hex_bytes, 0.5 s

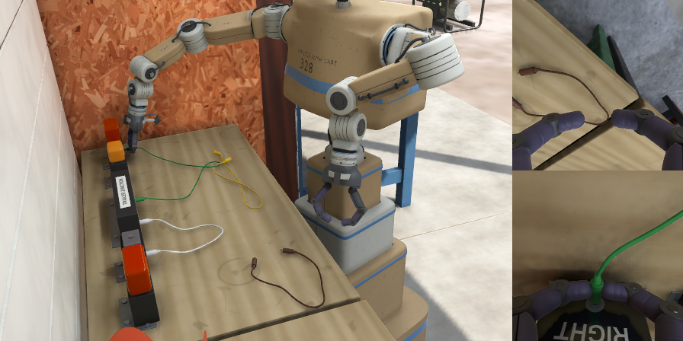R -498 802 1681, -30 95 -4, 31 6 -95, 7, tips 0 -13 129, 0 10 130. L 142 714 1030, -14 95 -27, 89 0 -46, 24, tips 0 21 130, 0 -20 131. Base. Camera 1631, -3 48 88, 100 6 0

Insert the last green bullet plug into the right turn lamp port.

7A080F808800800800FFF8008457C480079479C801805800800800800CF0800800800800800800800800800
